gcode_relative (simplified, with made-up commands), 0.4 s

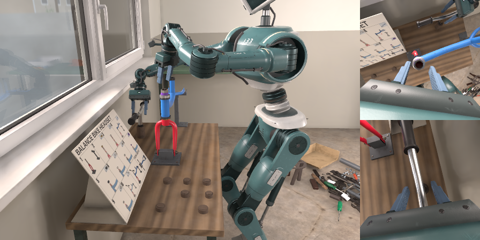R 577 -308 146, 10 45 -89, 97 -23 -1, 56. L 458 -31 382, 18 -20 -96, -72 -70 1, 48. Base. Camera 562 1264 662, -12 -93 -34, -99 14 -2

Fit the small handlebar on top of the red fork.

T1 G91 G1 X-0.2 Y-0.1 Z-15.8
T2 G91 G1 X-17.2 Y27.8 Z10.5 A-11.4 B-11.2 C-2.9 S48.0
